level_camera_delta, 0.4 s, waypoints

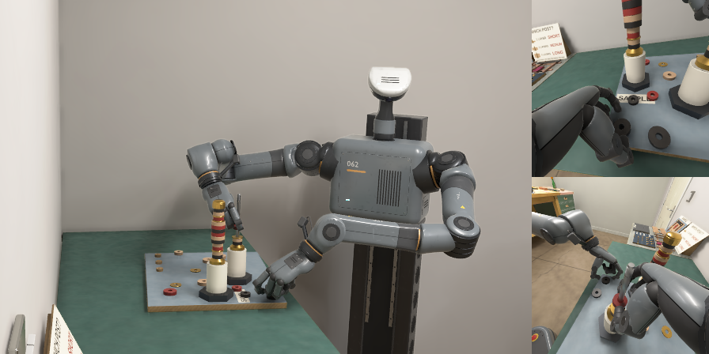R -57 487 1840, 41 90 12, 13 7 -99, 11, tips 17 27 107, 26 64 109, 6 45 65, -14 43 58. L 44 618 1717, -22 90 37, 78 -7 62, 28, tips 17 -16 108, 27 -77 109, 6 -44 75, -13 -40 67. Camera 648, 1 18 98, 100 -4 0

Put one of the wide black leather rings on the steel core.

R500521501500500500496t500502499i500495498m500500500r500500500 L500500500500500500501t500501500i500500500m500500500r500500500
